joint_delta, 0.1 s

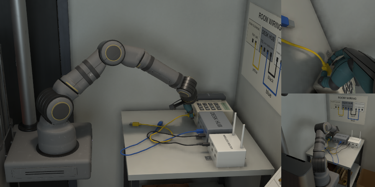R joints -27 46 -22 80 -108 -51 50, 585 212 30, 36 3 -93, -2 100 2, 9, tips 17 23 91, 17 52 92, 6 38 53. Torso joints 517. Base. Camera 220 -1265 767, 9 92 -39, 100 -9 2

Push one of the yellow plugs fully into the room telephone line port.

R491467503555508514477499t499501500i499499500m500499505
